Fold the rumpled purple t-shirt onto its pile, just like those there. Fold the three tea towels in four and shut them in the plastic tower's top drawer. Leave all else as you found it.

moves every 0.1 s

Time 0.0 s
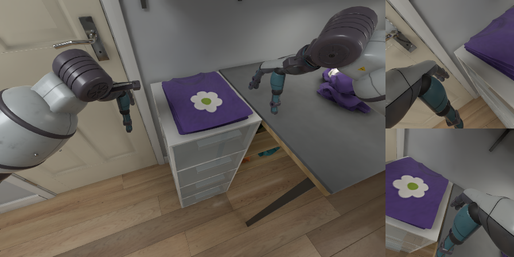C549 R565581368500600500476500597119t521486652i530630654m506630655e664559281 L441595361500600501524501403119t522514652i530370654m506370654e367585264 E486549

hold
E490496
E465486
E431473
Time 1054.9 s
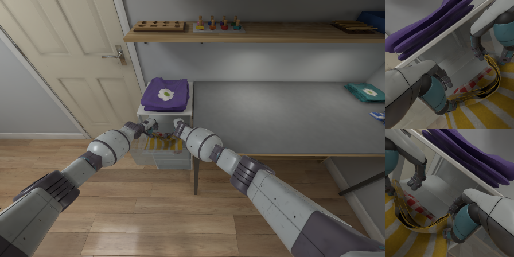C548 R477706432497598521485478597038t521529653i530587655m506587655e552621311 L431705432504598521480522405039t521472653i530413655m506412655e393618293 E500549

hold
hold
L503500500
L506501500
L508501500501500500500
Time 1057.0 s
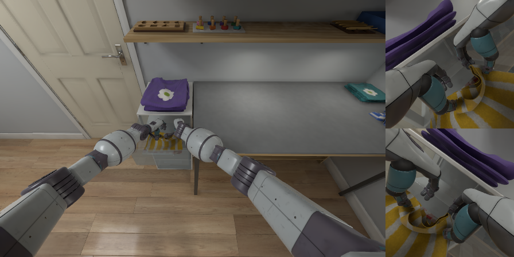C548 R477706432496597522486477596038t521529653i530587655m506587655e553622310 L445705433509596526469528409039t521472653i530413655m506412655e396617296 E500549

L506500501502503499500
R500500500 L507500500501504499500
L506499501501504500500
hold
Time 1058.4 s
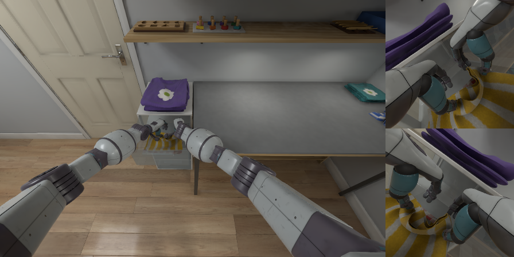C548 R477705432496597524486476596047t521524653i530592655m506592655e553622310 L446705434510596528467529410039t521472653i530413655m506412655e396615298 E500549

R500497500502500500500t500494500i500506500m500506500 L492499500499496500500
R500497501 L493500499499496501500
R500498500502500500500 L493499500499496501500
R500497501 L493501499499496501500
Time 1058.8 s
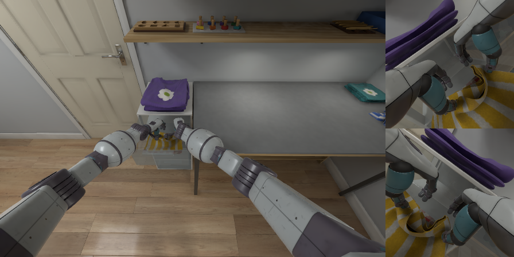C548 R477704433496596526486473595056t521520653i530596655m506596655e554623310 L443705433508596526472528408039t521472653i530413655m506412655e397618295 E500549

R500498500502500500500 L492500500499496501500
R500496502 L493500500499496500500
R500497501502500501500 L493500500499497500500
R500497502502500501500 L493500500499498501500
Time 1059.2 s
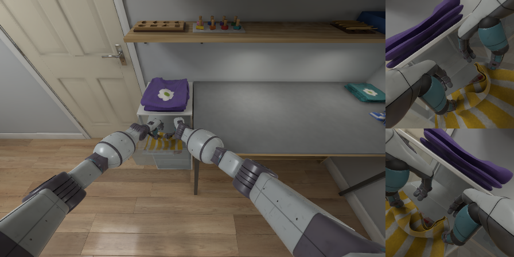C548 R477703433496596529486471595056t521520653i530596655m506596655e555623309 L440705433507597525476526406039t522472653i530413655m506412655e397620293 E500549

R500498501502500500500 L492499500499498501500
R499497501502500500500 L492499499499498500500
R499497501502500500500 L492499499499498500500
R500497502502500501500 L492500499499498500500
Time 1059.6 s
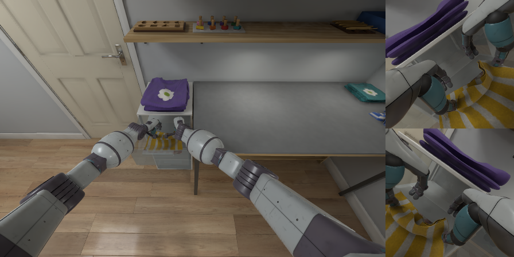C548 R477701434495595531486468594056t521520653i530596655m506596655e555624308 L437705433506597524479525405039t522472653i530413655m506412655e396620292 E500549

R500498501502500501500 L493500500499498501500
R501499501 L495500500
hold
hold
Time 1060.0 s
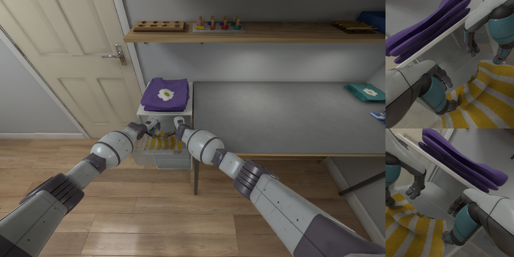C548 R477701435495594533486467593056t521520653i530596655m506596655e555624308 L435705433505597523480524405039t522472653i530413655m506412655e396620292 E500549

hold
hold
hold
hold
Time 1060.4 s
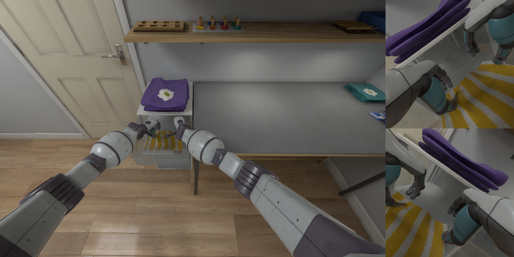C548 R477701434495594533486467593056t521520653i530596655m506596655e555624308 L435705433505597523480524405039t522472653i530413655m506412655e396620292 E500549

hold
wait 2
R500496498499500499500 L499494499
R499491496498500499500 L499488497
R499488496498500500500 L498484497
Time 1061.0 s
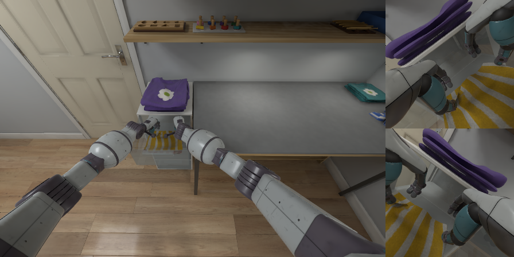C549 R477699433496595531486469594056t521520653i530596655m506596655e557624308 L435701432504597523480524405039t522472653i530413655m506412655e395620291 E500549

R499488496497500500500 L499485496
R499486494497500499500 L500485495e488494496
R499484493496500499500 L500486492499500500500e487494495
R498483492496500500500e511494505 L500486491498500500500e489496494
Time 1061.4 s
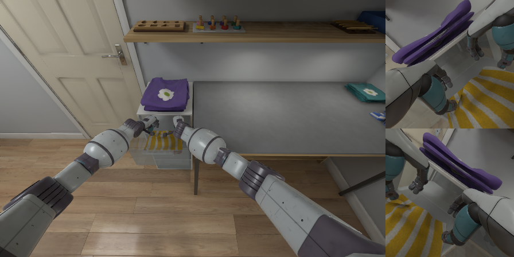C549 R477695429496596527487472595055t521520653i530596655m506594655e560624307 L434695429504597523480523405039t522472653i530413655m506412655e390619288 E500549

R498482491496499500500m500503500 L500487489
R499478488496499499500 L498482486
R499474484m500505500 L498478482499500500500
R500471482497500499500 L498476480498500500500
